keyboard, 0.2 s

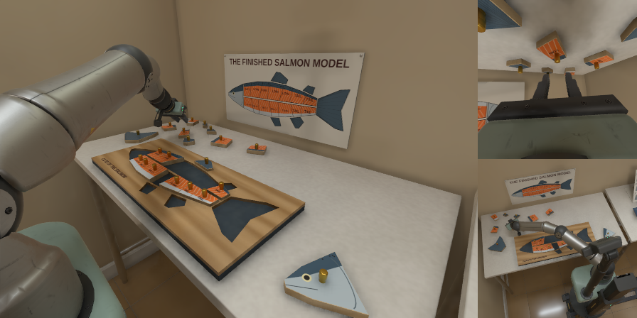R -261 275 1035, 21 65 73, -96 0 28, 32. Base. Camera 1172, -1 42 91, 100 2 0

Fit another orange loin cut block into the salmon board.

> d1 f3 w8 i1 q1
